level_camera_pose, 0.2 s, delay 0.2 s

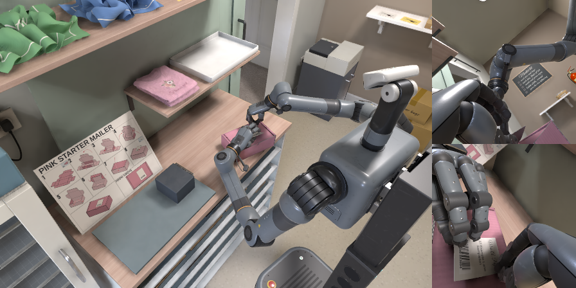R 187 988 1121, -1 100 0, -99 -1 17, 0, tips 14 46 121, 24 50 124, 6 52 124, -13 51 121. L 182 965 1032, 53 47 71, -29 89 -37, 25, tips 18 -26 124, 25 -67 124, 6 -67 124, -13 -40 67. Base. Camera 1933, 0 71 71, 100 0 0
R547747530499600500401499517000t500500500i500500500m500500500r500500500 L545741508553547571471589463025t500500500i500500500m500500500r500500500 B500500500

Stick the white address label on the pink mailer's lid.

R547748530500600499401500517000t505522489i499485493m500491496r500499500 L545742508553547571471588463027t499502500i500501500
